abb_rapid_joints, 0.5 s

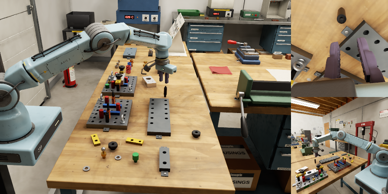R joints -27 62 17 47 -38 81 -34, 650 388 95, 5 5 -100, 77 -64 0, 25. Torso joints 567. Base. Camera 617 -812 600, -4 89 -45, 100 5 2
MoveAbsJ [-26.9,61.7,17.3,47.2,-38.5,81.3,-33.9], vmax, fine, tool0;
g_MoveTo 25.2;
Set_torso [567.5];
Set_base [0.0,0.0,0.0];

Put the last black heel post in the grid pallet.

MoveAbsJ [-29.0,68.0,16.4,36.6,-39.5,85.2,-36.4], vmax, fine, tool0;
Set_base [0.0,-0.1,0.0];
